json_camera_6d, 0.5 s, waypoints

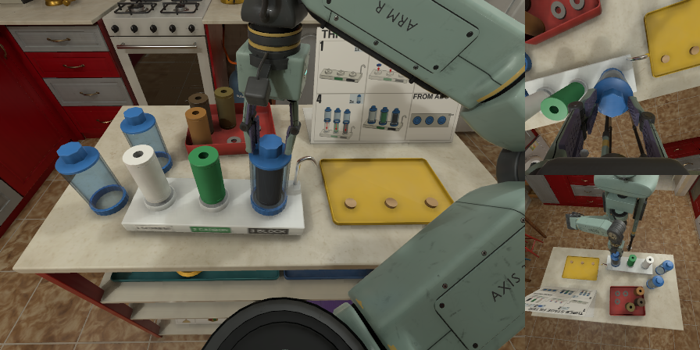R 14 -58 407, 0 67 74, 96 21 -18, 50. Base. Head 13 48. Camera 473, 0 -67 -74
{"arm": {"position": [0.014, -0.058, 0.407], "rotation": [0.277, -0.711, 0.646, 0.961, 0.206, -0.184], "gripper": 0.050}, "base": [0.000, 0.000, 0.000], "head": [0.221, 0.838]}

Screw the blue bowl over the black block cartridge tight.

{"arm": {"position": [0.014, -0.058, 0.407], "rotation": [0.277, -0.711, 0.646, 0.961, 0.206, -0.184], "gripper": 0.030}, "base": [0.000, 0.000, 0.000], "head": [0.218, 0.836]}
